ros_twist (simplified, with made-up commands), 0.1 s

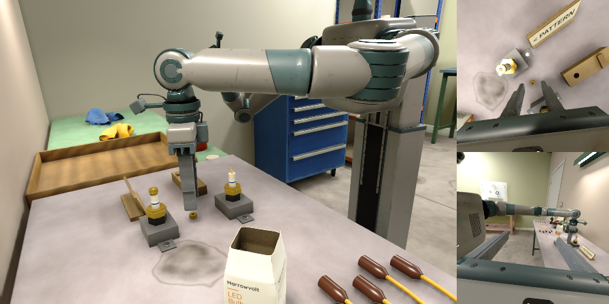R 456 -135 291, -11 99 -10, 99 10 -8, 128. L 750 353 48, 0 -1 -100, -27 -96 1, 45. Camera 834 904 333, -28 -90 -32, -95 31 -5

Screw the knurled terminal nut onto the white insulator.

right_twist: {linear: {x: 0.000, y: 0.000, z: 0.000}, angular: {x: 0.00, y: 0.00, z: 0.00}}
right_gripper: {position: 0.128}
left_twist: {linear: {x: 0.001, y: 0.003, z: -0.009}, angular: {x: 0.00, y: 0.02, z: 0.08}}
left_gripper: {position: 0.045}
